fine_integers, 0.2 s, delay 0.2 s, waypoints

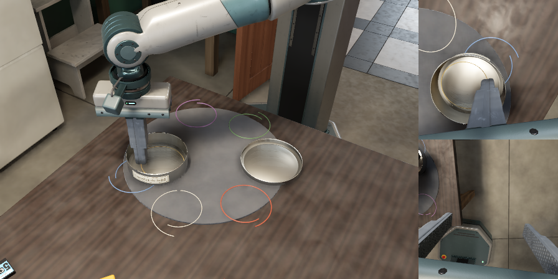R 664 -148 285, 0 0 -100, 0 -100 0, 128. L 789 135 18, 0 0 -100, 64 -77 0, 0. Camera 1151 632 615, -55 -49 -68, -67 75 1
66425,-14848,28549,31410,-3,-37,12800,78883,13521,1792,29509,10683,-64,0

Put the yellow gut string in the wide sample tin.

66432,-14805,28550,31408,-4,-21,12800,78820,13512,1830,29574,10714,58,1100
